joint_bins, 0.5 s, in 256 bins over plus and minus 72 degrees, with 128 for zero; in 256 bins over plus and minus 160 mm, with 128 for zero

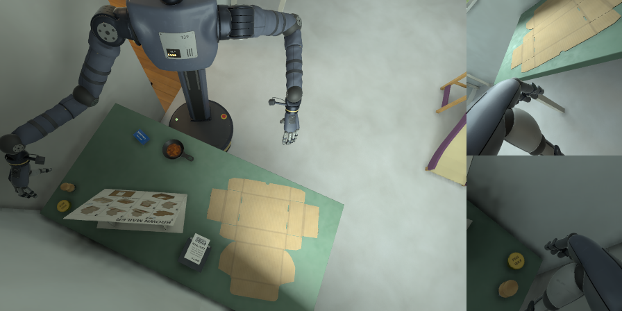R joints 23 36 30 71 25 -73 -12, 526 -640 993, 0 0 -100, 91 -42 0, 96, tips 15 -12 123, 21 106 124, 4 106 125, -13 107 122, -28 104 102. L joints -47 51 23 114 49 -39 7, 339 462 900, 0 0 -100, -100 0 0, 96, tips 15 12 123, 21 -106 124, 4 -106 125, -13 -107 122, -28 -104 102. Torso joints 829. Base. Camera 756 103 1981, -28 8 -96, 9 99 5

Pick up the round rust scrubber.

128 128 128 128 128 129 128 255 128 128 128 128 128 128 128 128 128 128 128 128 128 128 128 129 128 127 127 128 128 128 255 128 128 128 128 128 128 128 128 128 128 128 128 128 128 128 92 128 128 128
